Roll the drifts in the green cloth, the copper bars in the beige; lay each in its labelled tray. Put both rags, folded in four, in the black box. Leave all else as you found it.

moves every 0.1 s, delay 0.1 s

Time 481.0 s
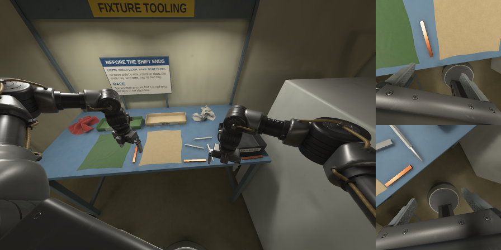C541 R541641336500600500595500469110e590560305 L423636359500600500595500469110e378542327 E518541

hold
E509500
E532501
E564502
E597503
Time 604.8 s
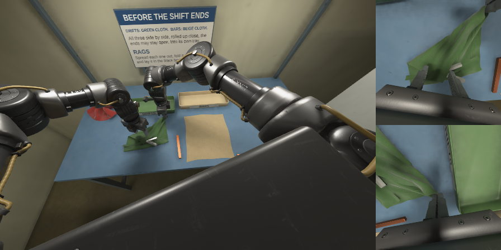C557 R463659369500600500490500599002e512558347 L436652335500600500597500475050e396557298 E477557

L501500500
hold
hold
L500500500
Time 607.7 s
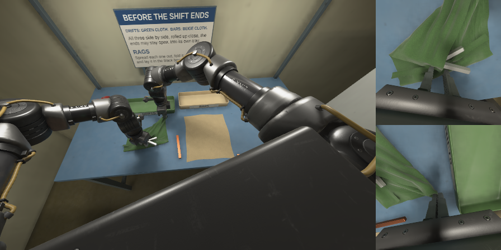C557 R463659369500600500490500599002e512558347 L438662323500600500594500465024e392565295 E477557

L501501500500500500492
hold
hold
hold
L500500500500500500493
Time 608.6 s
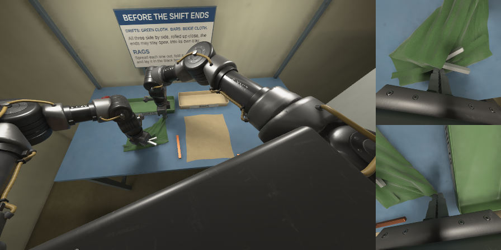C557 R463659369500600500490500599002e512558347 L439662323500600500594500465002e393565295 E477557

hold
hold
L500500499
L500500499500500500495
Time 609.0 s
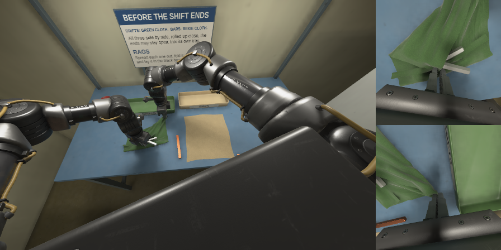C557 R463659369500600500490500599002e512558347 L439662323500600500594500465008e393565295 E477557

L500500500
hold
hold
hold
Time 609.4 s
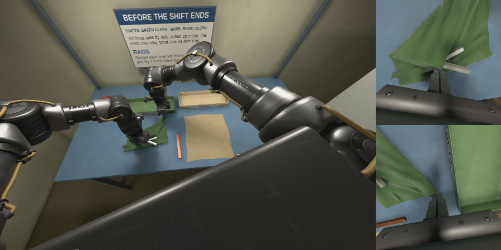C557 R463659369500600500490500599002e512558347 L439662323500600500594500465001e393565295 E477557

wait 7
L499495501500502500500
L498490502500503500500
L498488502500503500500e498488501
L498489501500503500500e498487501
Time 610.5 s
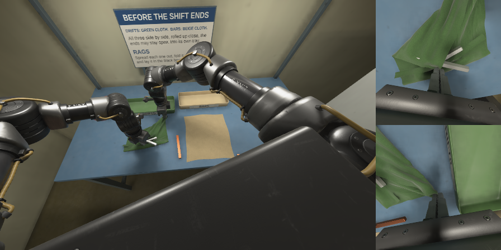C557 R463659369500600500490500599002e512558347 L438658324500600500593500462001e392562295 E477557

L498488502500503500500
L497488503500504500500
L493488506500509500500
L489489509501514501500
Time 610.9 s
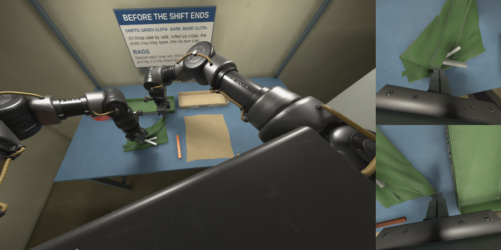C557 R463659369500600500490500599002e512558347 L436653325500600500589500455001e391557295 E477557

L487489510502516501500
L486489510502516501500
L486489510502516501500
L487489511502516501500
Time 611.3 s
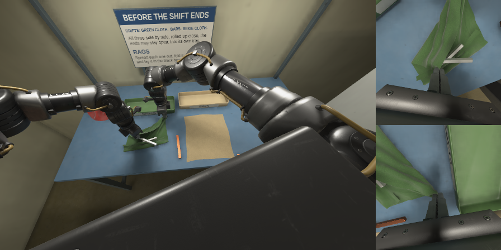C557 R463659369500600500490500599002e512558347 L430648330499600503576503435001e388552294 E477557

L487488511501517500500
L487489511501517500500
L486495512502516501500
L487500514503515502500
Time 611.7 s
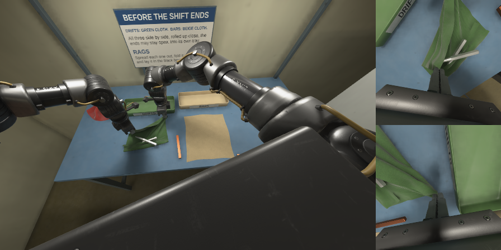C557 R463659369500600500490500599002e512558347 L425644335500600505558505419001e386548293 E477557

L487503515504516503500e499496500
L487503515504516503500e499494500
L487502515503516502500
L487502515503516502500
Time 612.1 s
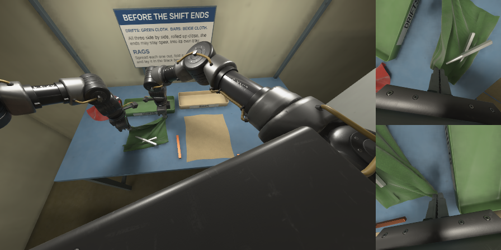C557 R463659369500600500490500599002e512558347 L419645341498599510537510408001e386546293 E477557

L486503515503516502500
L487502515503515502500
L487502515503516502500
L488504515504516502500
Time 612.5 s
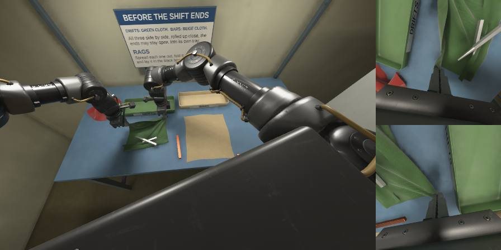C557 R463659369500600500490500599002e512558347 L413646347498599515514515402001e386546293 E477557

R501501501 L489508517504515503500
R500503502 L491513517504514504500
R500504502 L492516519504513504500
R500504502 L492516519504513503500
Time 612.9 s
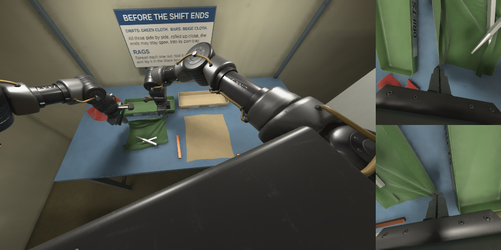C557 R463660370500600500490500599002e511559346 L409651355497598521492521402001e388549294 E477557

R500503502 L492516519504514503500
R500503502 L492515518504513504500
R500503502 L495513513502508502500
R501504502 L498512508e505516502
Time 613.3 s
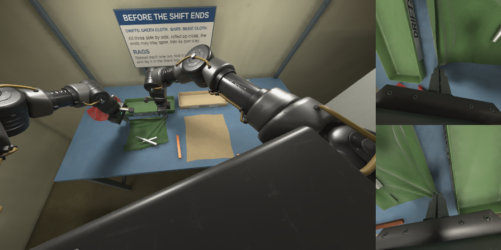C557 R463661370500600500490500599002e511560346 L406657362498597525475524406001e392555296 E477557

R501504502 L499511507e505515501
R500505502 L499512506e508511503
R499504502 L499511507e509510503
R500504501 L499510506
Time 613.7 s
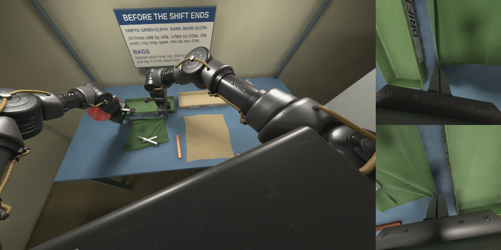C557 R463663371500600500490500599002e510562345 L406662365498597525475524406001e395560297 E477557

L499506504
hold
hold
hold
hold
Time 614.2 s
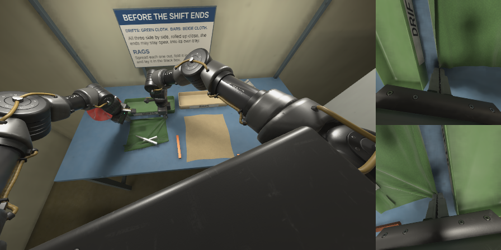C557 R463663371500600500490500599002e510562345 L405663366498597526475524406001e396562297 E477557

hold
L500501499
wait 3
R500502502500500500510 L499501501500500500509
R500503504500500500518 L499502502500500500519
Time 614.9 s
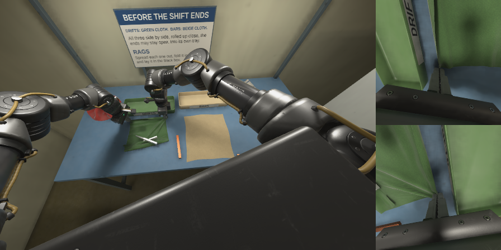C557 R463663371500600500490500599002e510562345 L405663366498597526475524406001e396562297 E477557

R500503505 L500503502
R500501504 L500502501
R500496501 L499495500
R500489499e503496504 L498489499500499500500
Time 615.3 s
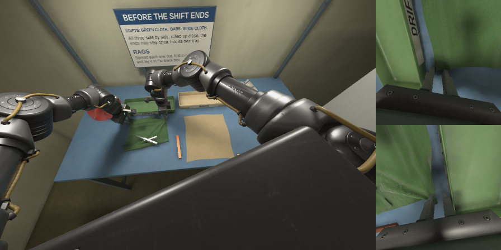C557 R463664373500600500490500599020e509563344 L405664366498597525475524406020e396562297 E477557

R500485498 L497485498499498500500
R500486497 L498486497
R500486498 L498486498499498499500
R501488498 L498487497
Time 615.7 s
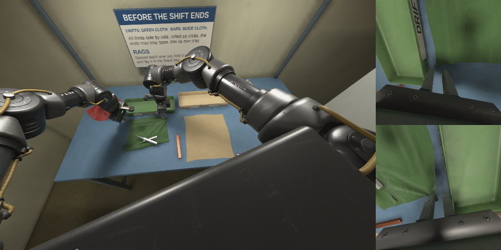C557 R463658372500600500490500599020e511559346 L404658366497597525477523406020e394558297 E477557

R500492499 L499492498
R500497499
hold
hold
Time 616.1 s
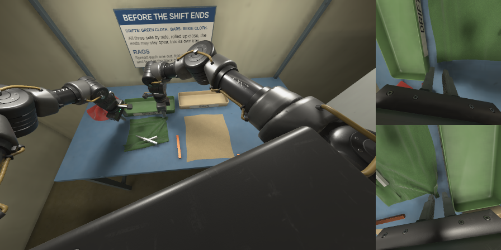C557 R463655372500600500490500599020e512557347 L404655365498597524478523405020e393556297 E477557

R496498488500504500504 L496498492498497499503
R492495475500507500508 L493496483496494499505
R489493468500509500500 L491495479495492498500
R489493468500509500504 L491496479495492498500
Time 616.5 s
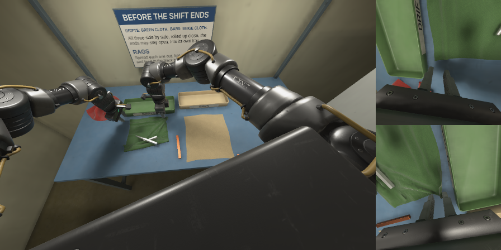C557 R461654365500600500497500600028e512556347 L402654361498598520484520403025e389554294 E477557

R489493469500509500500 L491496480495492498500
R491493470500509500503 L492496481494493498505
R490493470500509500500 L492496481494493498500
R489494469499509500500 L492496480495493499500
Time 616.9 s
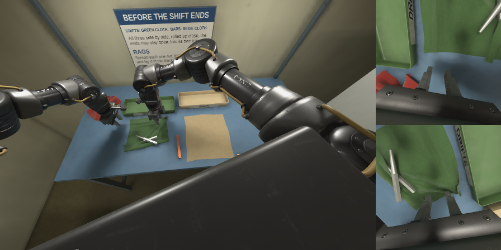C557 R457651352500600501510499599034e511556346 L398652352499599512495512401030e384552292 E477557

R486498471499508500500 L491498477495494499500
R484502473500508500504e482502489 L490500475495495499500e486493491
R482505474500509499500e480501486 L490501475496496499500
R482505475500509500500e478498486 L491500476496496499500
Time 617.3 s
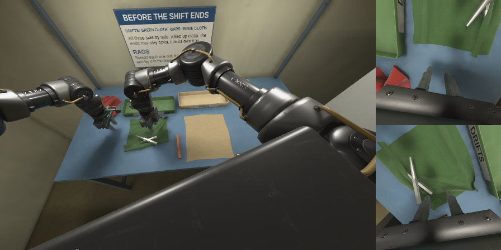C557 R450650340500600500523500597038e504557342 L394652343499600506504506400030e379550287 E477557

R482504475500508500500e479500485 L491500476496496500500
R483503476500508500500e483504486 L492500477496496500500
R490503485e490504491 L495501485
R496501494
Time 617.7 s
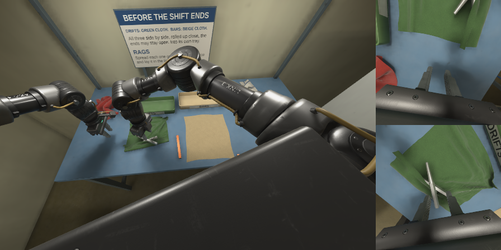C557 R443651330501600500534500594038e497557337 L390651333500600500510501400030e374549283 E477557

hold
R501501501
hold
hold
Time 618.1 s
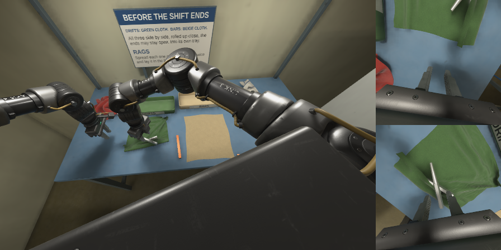C557 R443652330501600500535500594038e497558336 L390652332500600500510500400030e374549283 E477557

R500505499
R500511499500501500497
R501513499
R501513500
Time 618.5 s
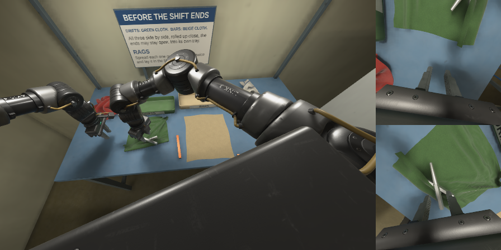C557 R443654330501600500535500594035e497560336 L390652333500600500510500400030e374549283 E477557

R501513500 L500500500
R501512499500500500497
R500512499
R500511499
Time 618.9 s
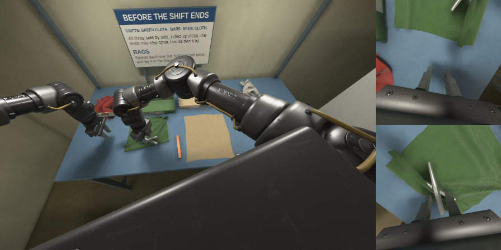C557 R443660329501600500535500594032e496564335 L390651333500600500509500400030e374549283 E477557

R501507500
R501503500
hold
R500501500500500500489
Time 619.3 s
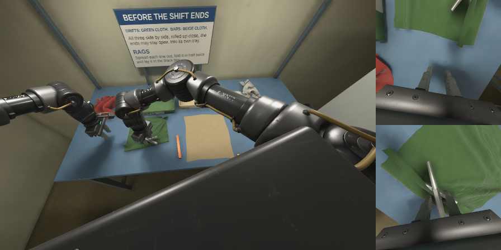C557 R443662329501600500535500594032e496565335 L390651333500600500509500400030e374549283 E477557

hold
hold
hold
R501500500500500500489
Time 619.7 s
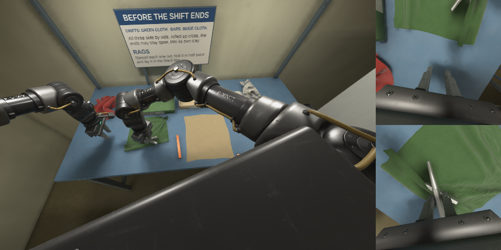C557 R443662329501600500535500594021e496565335 L390652333500600500510500400030e374549283 E477557

hold
hold
hold
R500500500500500500492
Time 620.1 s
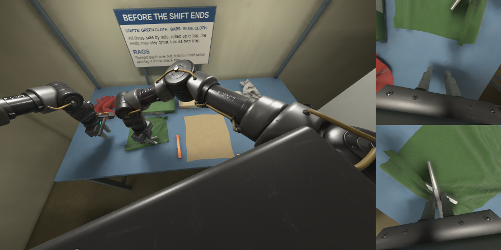C557 R443662329501600500535500594015e496565335 L390652333500600500510500400030e374549283 E477557

R500500500500500500492
R500500500500500500492
hold
hold
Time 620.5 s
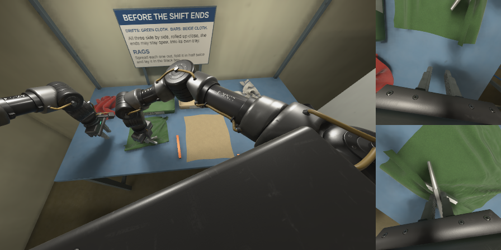C557 R443662329501600500535500594015e496565335 L390652333500600500510500400030e374549283 E477557

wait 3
R500496500500499500500
R499492501500498500500
R499489502500497500500
R499490502500496500500
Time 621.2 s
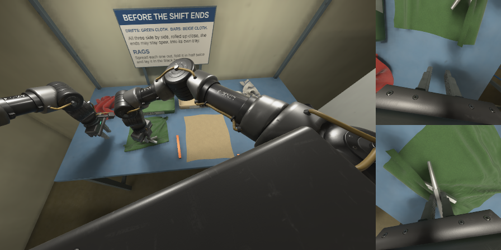C557 R443659330501600500533500594015e496563335 L390652333500600500509500400030e374549283 E477557

R498493504500492500500
R497498505500487500500
R496500507500484500500
R496501508500484500500
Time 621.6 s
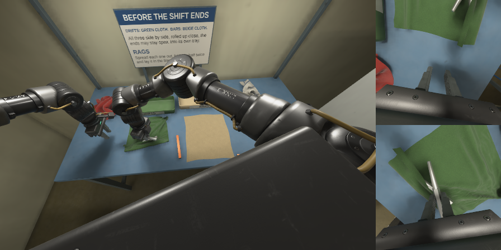C557 R442658332501600500516500599015e495561335 L390652333500600500510500400030e374549283 E477557

R496500508500484501500
R497500507500484501500
R497500507500484500500
R496501506500484500500e493495495
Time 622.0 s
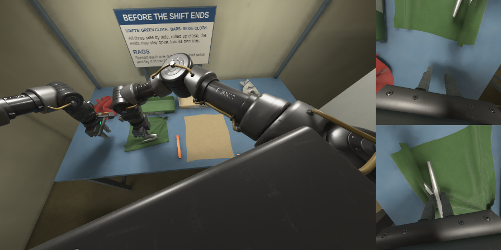C557 R440658335500600500493500600015e494560333 L390651333500600500509500400030e374549283 E477557

R496500507501484500500
R497500507501485500500
R498504504500491500500
R499509501e498511497
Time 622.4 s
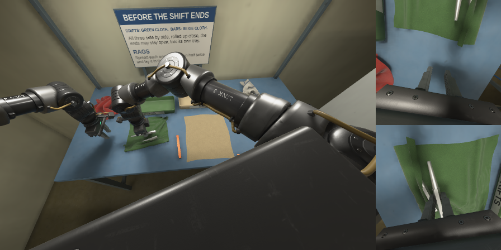C557 R439659338500600500473500596015e492559332 L390651333500600500509500400030e374549283 E477557

R501511500e499513498
R501511500e499510498
R500510500e498508497
R500509500
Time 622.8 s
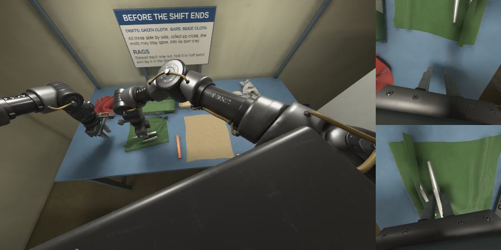C557 R439664338500600500473500596015e491563330 L390652333500600500509500400030e374549283 E477557

R500506500
hold
hold
hold
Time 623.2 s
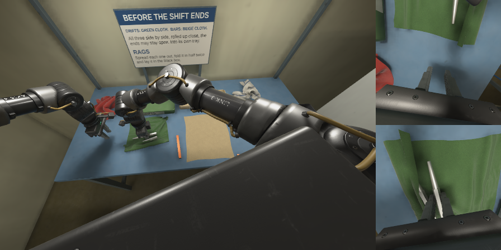C557 R439665338500600500473500596015e491565330 L390652333500600500509500400030e374549283 E477557

R501500500500500500505
hold
R500500500500500500510
R500500499500500500508
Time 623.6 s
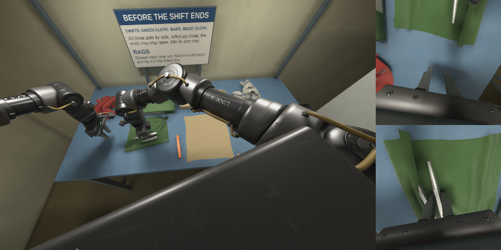C557 R439665338500600500473500596025e491565330 L390652333500600500509500400030e374549283 E477557

hold
R500500500
hold
hold
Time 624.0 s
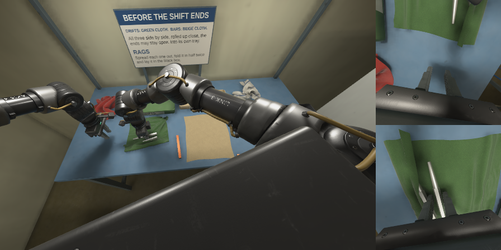C557 R439665338500600500473500596023e491565330 L390652333500600500509500400030e374549283 E477557

R500497500
R500491500
R500487500
R501486499
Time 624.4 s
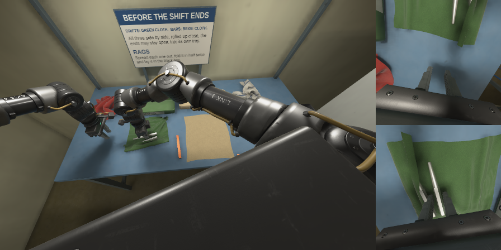C557 R438662338500600500473500596023e492562331 L390652333500600500509500400030e374549283 E477557

R502489498500500500522
R502494495
R502498492500499500540
R502499491500499500528
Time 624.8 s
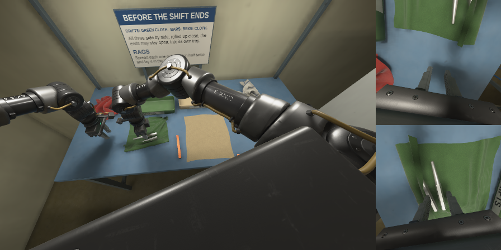C557 R439659336500600500473500596053e493560333 L390652333500600500510500400030e374549283 E477557

R503499490500499500535
R503499491
R503500491500500500530
R503500491
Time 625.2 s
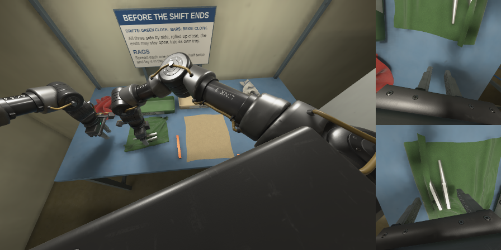C557 R440658332500600500472500596102e494559334 L390652333500600500509500400030e374549283 E477557

R503501493
R501504497
R500507499
R500509500
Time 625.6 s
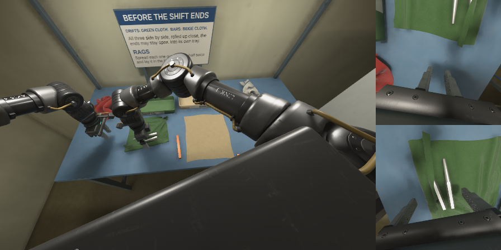C557 R441659330500600500472500596110e494561334 L390652333500600500510500400030e374549283 E477557

R501510500
R500510500
R500510500500499500500
R500510500
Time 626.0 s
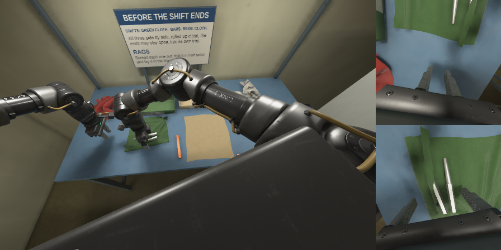C557 R441664330500600500471500596110e494564333 L390652333500600500509500400030e374549283 E477557

R500508500500500500492
hold
R500501501500501500483
R500500502
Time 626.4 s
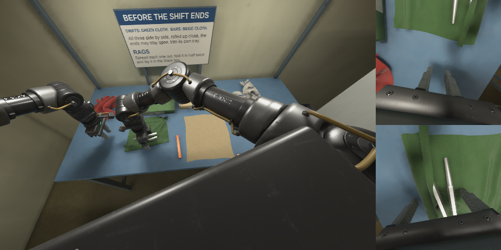C557 R441666331500600500472500596093e493565332 L390652333500600500509500400030e374549283 E477557

R500500502500500500492
hold
R499501501500500500492
hold
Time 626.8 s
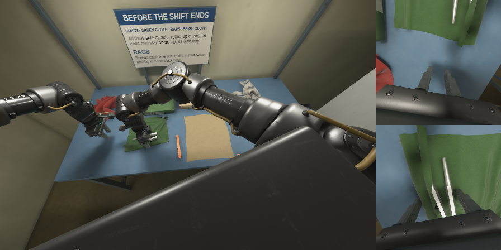C557 R441666331500600500472500596077e493565332 L390652333500600500509500400030e374549283 E477557

R500500501500501500492
R500500502
R500500502500500500491
R500501501500500500500
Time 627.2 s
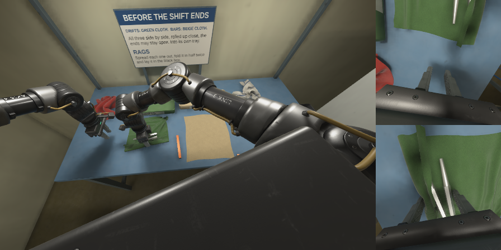C557 R440666332500600500472500596060e493565332 L390652333500600500509500400030e374549283 E477557

R499500501500500500492
R499500501
hold
R500501501
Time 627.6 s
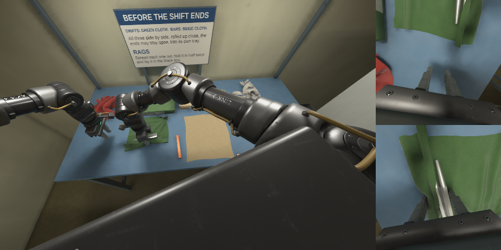C557 R440666332501600500473500596052e493565331 L390652333500600500509500400030e374549283 E477557

hold
hold
hold
hold
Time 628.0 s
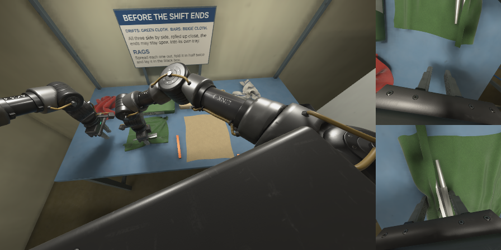C557 R440666333500600500472500596052e493565331 L390652333500600500509500400030e374549283 E477557

R500500500500501500508
hold
hold
hold
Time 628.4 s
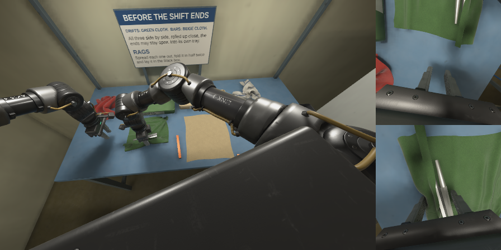C557 R440666333501600500473500596060e493565331 L390652333500600500509500400030e374549283 E477557

R500497500
R500492500
R500487500
R500486500
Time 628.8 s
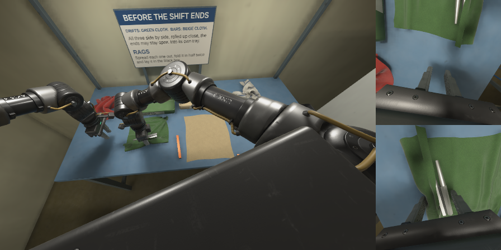C557 R440663333500600500473500596060e493563332 L390652333500600500509500400030e374549283 E477557

R499489500500500501485
hold
R498499500500499500472
R498500499
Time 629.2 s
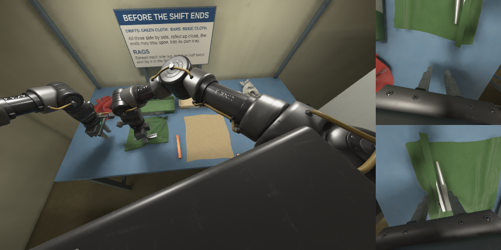C557 R439660332500600500473500596031e493561333 L390652333500600500509500400030e374549283 E477557

R498501499
R499504500
R500506500
R500506500
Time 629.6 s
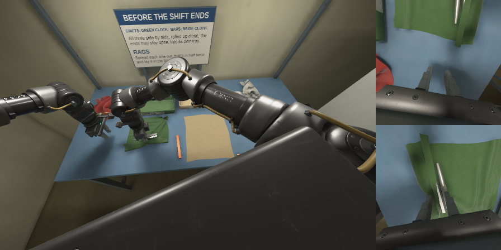C557 R439661333500600500472500596030e493562332 L390652333500600500509500400030e374549283 E477557

R500505499
R500505499
R500505500
hold
